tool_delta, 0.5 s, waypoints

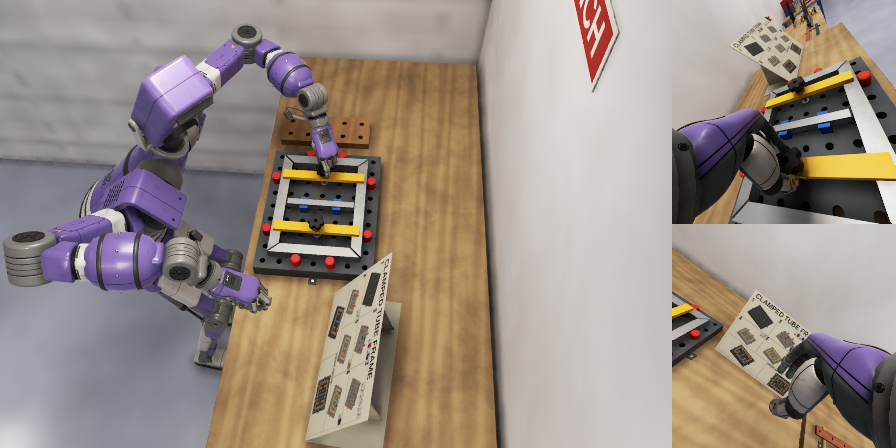R -229 1202 621, 0 100 0, 99 0 -10, 40, tips 15 19 124, 24 75 126, 7 75 126, -10 41 66. L -73 1411 1191, 0 100 1, -38 -1 93, 25, tips 15 -19 124, 15 -76 125, 7 -44 65, -10 -41 58. Base. Camera 1529, -2 82 57, 100 2 0

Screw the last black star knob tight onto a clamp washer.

R500500500500500500499t500500500m500500500r500500500 L501500500500500589486t501484497i503519496m500500498r499498497 B500500500
